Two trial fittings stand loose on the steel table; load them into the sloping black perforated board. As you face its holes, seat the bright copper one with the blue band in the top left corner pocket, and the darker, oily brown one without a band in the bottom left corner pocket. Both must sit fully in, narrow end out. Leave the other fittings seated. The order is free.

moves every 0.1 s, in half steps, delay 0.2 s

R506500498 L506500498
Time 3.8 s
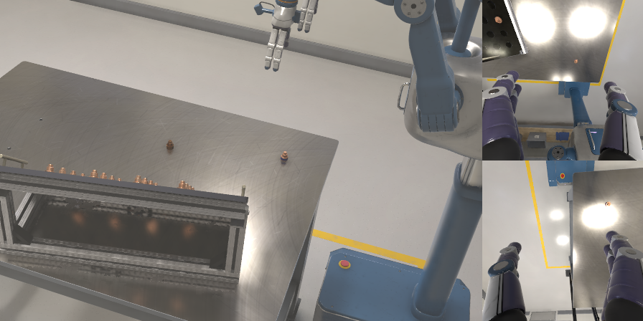C536 R576708730500600500468500405126t500425646i512574647m488574647e660645709 L547701652500600500531500595126t500575645i512426647m488426647e629643624

R505496496 L504496499
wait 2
L504498499
hold
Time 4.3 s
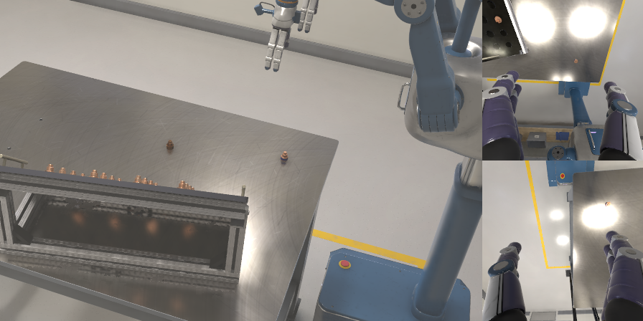C536 R576707730500600500468500405126t500425646i512574647m488574647e660645709 L547701652500600500531500595126t500575645i512426647m488426647e629643625

R506498498
hold
hold
L507502499t500499500i500501500m500501500
L514520504501500504500t500488500i500512500m500512500
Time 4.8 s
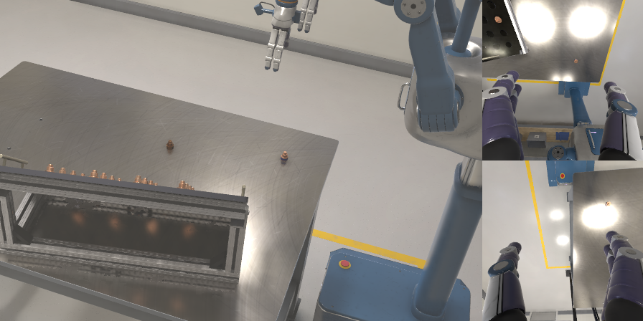C536 R576707730500600500468500405126t500425646i512574647m488574647e660645709 L547701652500600500531500595126t500575645i512426647m488426647e629643625

L521540514503500508500i500512500m500512500
L530564522505502509500t500490500i500511500m500511500
L536582525505502509500t500493500i500511500m500511500
L537596527505502509500t500494500i500511500m500511500
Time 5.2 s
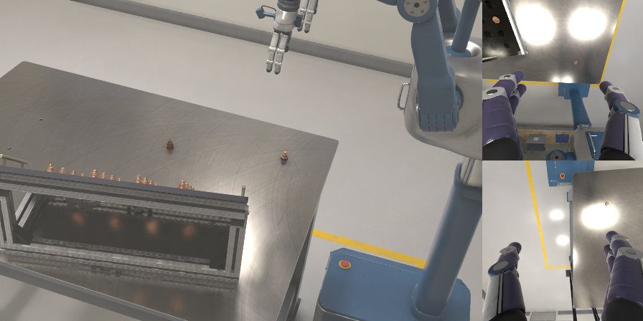C536 R576707730500600500468500405126t500425646i512574647m488574647e660645709 L548705653498600501531500595112t500566646i512436647m488436647e632642625

L534600527503502508500t500494500i500511500m500511500
L529600523t500494499i500511499m500511499
L527602522t500493500i500511495m500511495
L526602520t500492500i500512490m500512490
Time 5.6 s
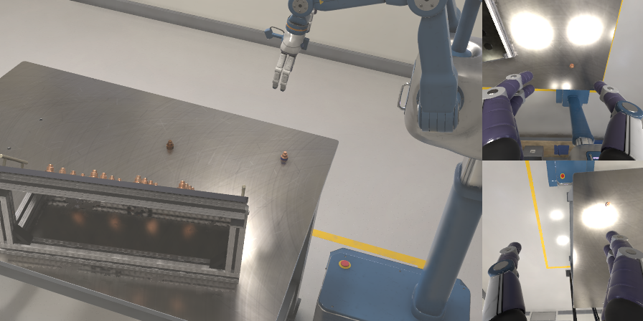C536 R576707730500600500468500405126t500425646i512574647m488574647e660645709 L555727659492600503533500594089t500556646i512450647m488450647e638642633

L525600518502502499500t500491499i500513485m500513485
L524602517499502496500t500491496i500511489m500511489
L522604515498502494500t500491492i500510494m500510494
L520598515t500491489i500510498m500510498
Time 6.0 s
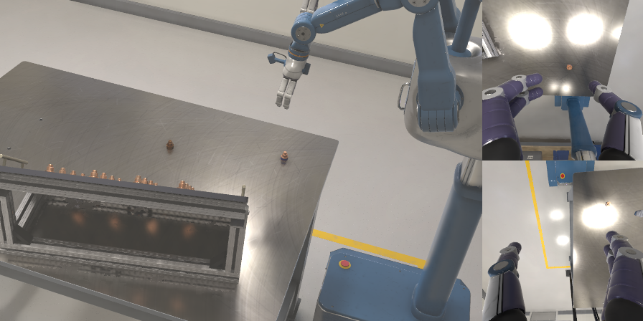C536 R576707730500600500468500405126t500425646i512574647m488574647e660645709 L559746663492600503533499594066t500548646i512465637m488465637e636645641

L516564510500500497500t500488487i500506499m500506499
Lt500490491i500506499m500506499
Lt500492496
Lt500494499
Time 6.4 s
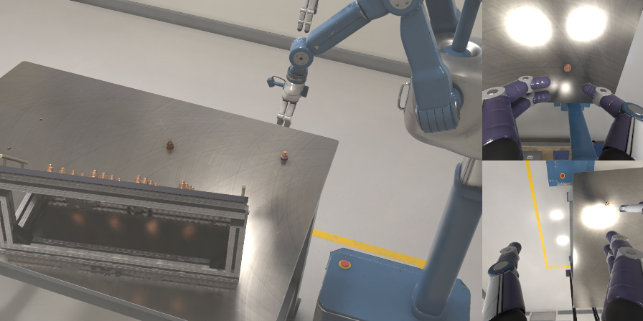C536 R576708730500600500468500405126t500425646i512574647m488574647e660645709 L562765665496600501533500594038t500532632i512477631m488477631e629652650

Lt500495500i500501500m500501500
Lt500495500
Lt500492498i500504499m500504499
Lt500498500i500502500m500502500
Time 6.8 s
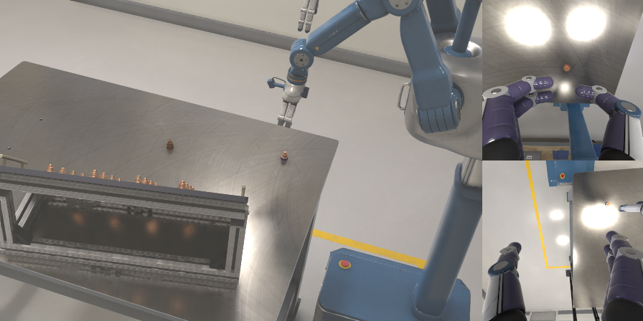C536 R576707730500600500468500405126t500425646i512574647m488574647e660645709 L562765665496600502533500594028t500525629i512480630m488480630e629651650

L508496501t500495497i500505498m500505498
Lt500501501i500498501m500498501
hold
hold
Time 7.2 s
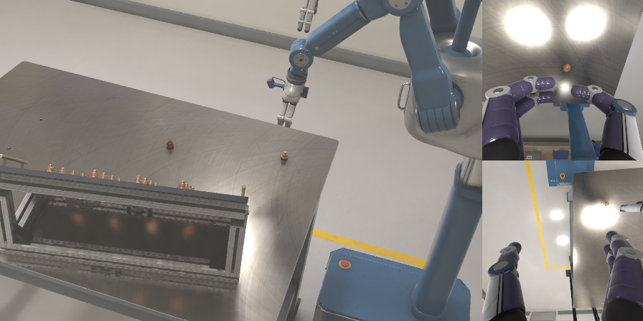C536 R576707730500600500468500405126t500425646i512574647m488574647e660645709 L562765665496600502533500594018t500519628i512483629m488483629e629651650

L507510502500494497500
L508524504502488496500
L508542504504480492500
L508552504504472492500
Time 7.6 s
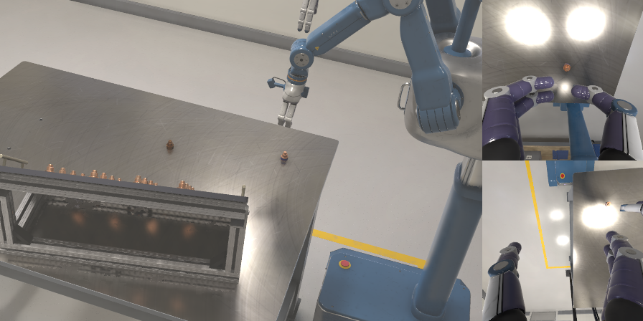C536 R576707730500600500468500405126t500425646i512574647m488574647e660645709 L562766665497600502531499595023t500521629i512480631m488480631e627652650

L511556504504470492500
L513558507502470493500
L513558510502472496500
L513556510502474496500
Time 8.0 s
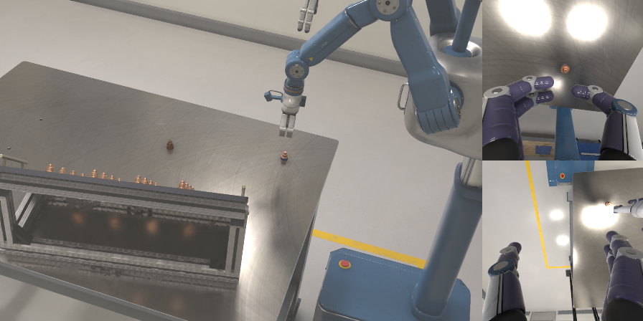C536 R576707730500600500468500405126t500425646i512574647m488574647e660645709 L563777666502600504512496599023t500521629i512480631m488480631e619658651

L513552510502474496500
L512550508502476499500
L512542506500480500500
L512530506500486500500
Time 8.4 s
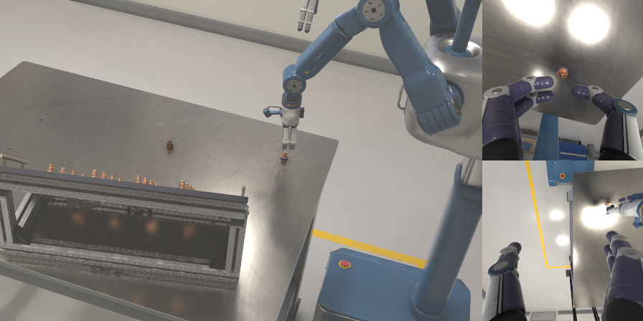C536 R576707730500600500468500405126t500425646i512574647m488574647e660645709 L565789668504600505492495600023t500521629i512480631m488480631e613665654

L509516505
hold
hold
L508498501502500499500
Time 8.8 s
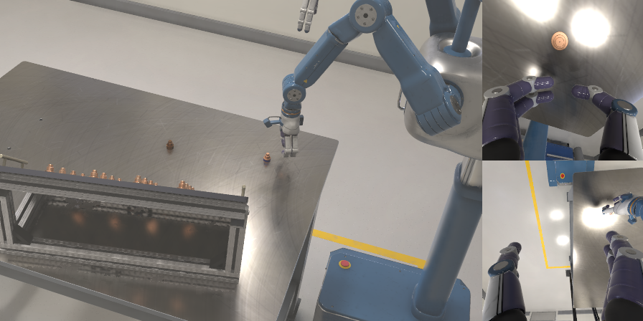C536 R576707730500600500468500405126t500425646i512574647m488574647e660645709 L565795669504600505484496599023t500521629i512480631m488480631e611667656

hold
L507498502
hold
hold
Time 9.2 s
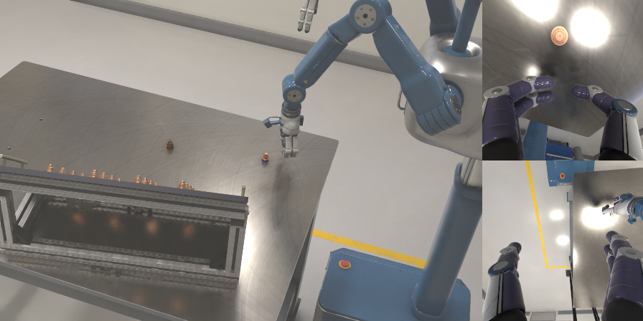C536 R576707730500600500468500405126t500425646i512574647m488574647e660645709 L565795669504600505483496599023t500521629i512480631m488480631e611667655

L486498496500502503500
L464498490498506504500
L448500486495508504500
L442500482494508505500
L449498484494506505500
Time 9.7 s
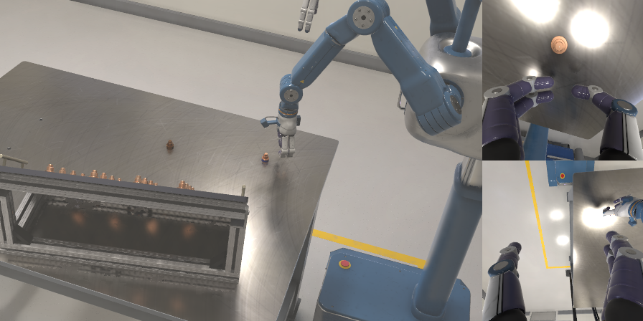C536 R576707730500600500468500405126t500425646i512574647m488574647e660645709 L560795667503600504486496599023t500521629i512480631m488480631e607669651

L464498490497504505500
L483498495
L496496498500502503500
hold
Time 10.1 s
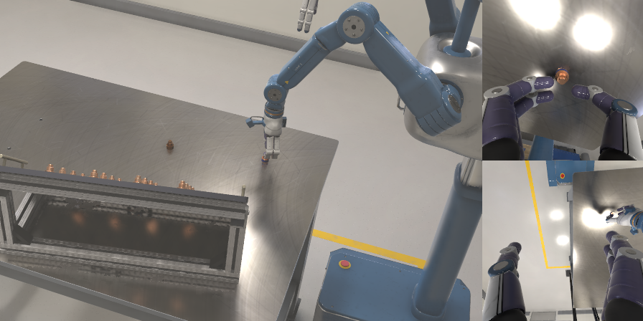C536 R576707730500600500468500405126t500425646i512574647m488574647e660645709 L549795664500600501490499599023t500521629i512480631m488480631e602671647

L504498502
hold
hold
hold
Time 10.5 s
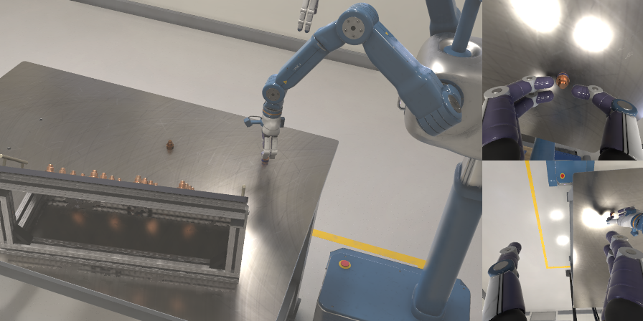C536 R576707730500600500468500405126t500425646i512574647m488574647e660645709 L549795664499600500490500600023t500521629i512480631m488480631e602671647

L506512501
L507526502
L507532502
L504526502
L504516499
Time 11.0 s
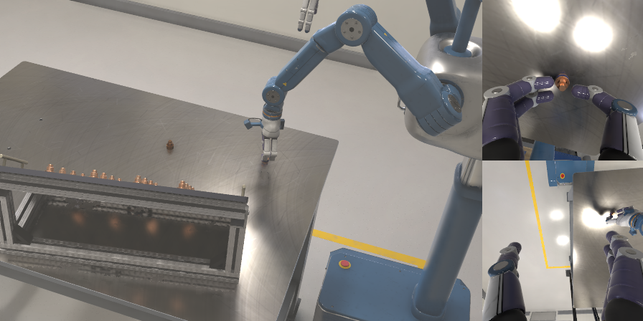C536 R576707730500600500468500405126t500425646i512574647m488574647e660645709 L549798664500600500490500600023t500521629i512480631m488480631e601673648

L504504499
hold
Lt500494500i500505500m500505500
hold
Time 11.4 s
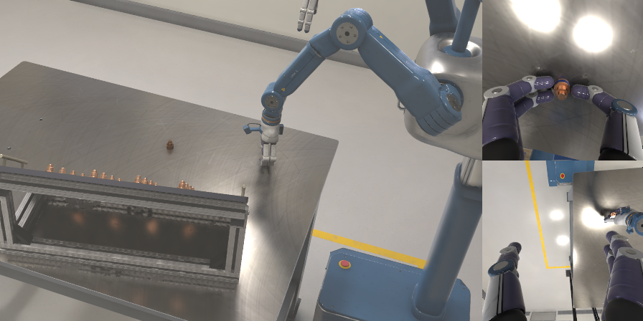C536 R576707730500600500468500405126t500425646i512574647m488574647e660645709 L549802664499600500490500600023t500521629i512480631m488480631e599676648

Li500505500m500505500
Lt500502500i500501500m500501500
Lt500495497i500506497m500506497
Lt500488492i500511494m500511494
Lt500483488i500514491m500515491
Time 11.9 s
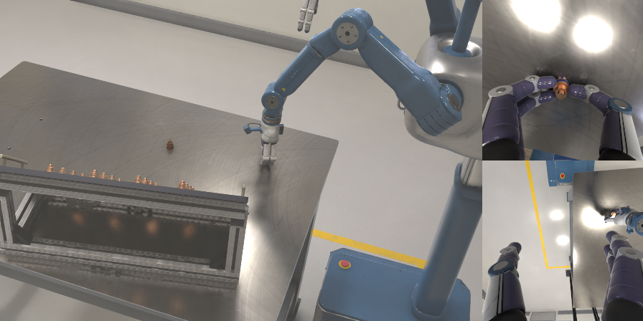C536 R576707730500600500468500405126t500425646i512574647m488574647e660645709 L549801664499600500490500600017t500518630i512484631m488484631e599676648

hold
Lt500482489i500516491m500516491
hold
Lt500483489
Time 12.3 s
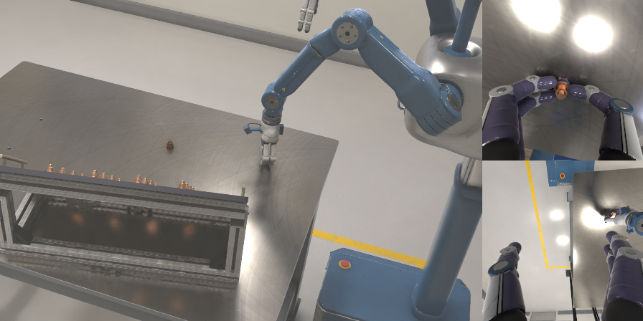C536 R576707730500600500468500405126t500425646i512574647m488574647e660645709 L549801664499600500490500600015t500516629i512484631m488484631e599676648

L504494502
L504476499t500484490i500515492m500515492
L502454496500500500500
L499434483496500501500
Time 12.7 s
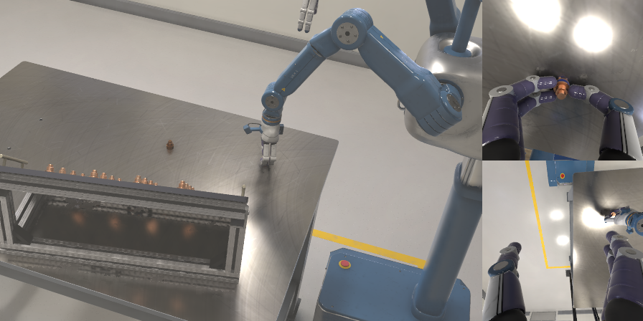C536 R576707730500600500468500405126t500425646i512574647m488574647e660645709 L549801665499600500490500600015t500516629i512484631m488484631e600675648

L494426467494500502500t500485491
L487428442490498503500i500514492m500514492
L479436422485498504500
L473440412482498507500
